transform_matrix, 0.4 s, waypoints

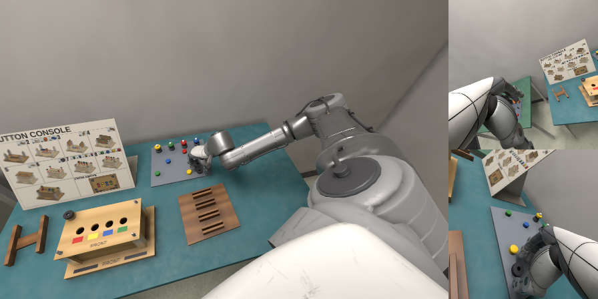R 589 -279 837, 0 0 -100, 93 36 0, 37, tips 14 23 134, 25 76 135, 6 77 135, -11 43 71. L 367 530 1380, 0 0 -100, -100 0 0, 104, tips 9 10 133, 25 -112 135, 7 -113 135, -11 -113 131. Base. Head -38 47. Camera 117 -48 1516, 53 -42 -73, -62 -79 0
right matrix: -0.364 0.932 -0.005 0.589 0.932 0.364 0.002 -0.279 0.003 -0.004 -1.000 0.837; gripper: 0.037; thumb: 0.014 0.023 0.134; index: 0.025 0.076 0.135; middle: 0.006 0.077 0.135; ring: -0.011 0.043 0.071
left matrix: -0.002 -1.000 -0.001 0.367 -1.000 0.002 -0.003 0.530 0.003 0.001 -1.000 1.380; gripper: 0.104; thumb: 0.009 0.010 0.133; index: 0.025 -0.112 0.135; middle: 0.007 -0.113 0.135; ring: -0.011 -0.113 0.131
base: 0.000 0.000 0.000
head: -0.665 0.821

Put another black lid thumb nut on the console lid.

right matrix: -0.363 0.932 -0.003 0.589 0.932 0.363 0.002 -0.279 0.002 -0.002 -1.000 0.825; gripper: 0.025; thumb: 0.015 0.028 0.134; index: 0.025 0.068 0.135; middle: 0.006 0.071 0.135
left matrix: -0.002 -1.000 -0.001 0.367 -1.000 0.002 -0.002 0.530 0.002 0.001 -1.000 1.380
head: -0.662 0.821
